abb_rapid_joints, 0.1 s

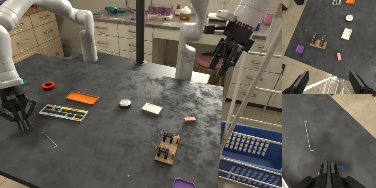R joints 7 62 -18 51 -1 51 45, 771 -74 36, 23 35 -91, 84 -54 0, 6. L joints -26 15 20 96 -30 72 125, 454 515 242, 30 -26 -92, -91 -37 -19, 85. Camera 1084 545 536, -75 -35 -56, -43 90 1
T_ROB_R: MoveAbsJ [6.5,61.9,-17.9,50.6,-1.4,50.8,45.4], vmax, fine, tool0;
T_ROB_R: g_MoveTo 5.9;
T_ROB_L: MoveAbsJ [-26.2,14.9,19.9,95.7,-30.2,71.5,125.4], vmax, fine, tool0;
T_ROB_L: g_MoveTo 85.4;

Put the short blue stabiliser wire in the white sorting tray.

T_ROB_R: MoveAbsJ [6.2,63.3,-18.0,48.1,-1.4,52.0,46.1], vmax, fine, tool0;
T_ROB_R: g_MoveTo 8.0;
